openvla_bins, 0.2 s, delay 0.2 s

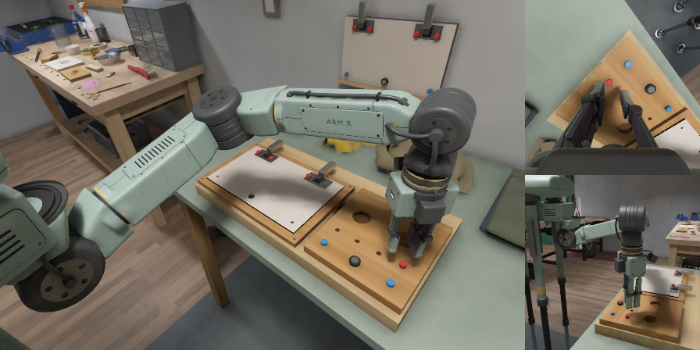R 255 122 545, 9 78 62, -100 7 5, 25. Base. Camera 571, -10 -78 -62

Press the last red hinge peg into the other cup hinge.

128 130 130 128 128 128 54 128 128 128
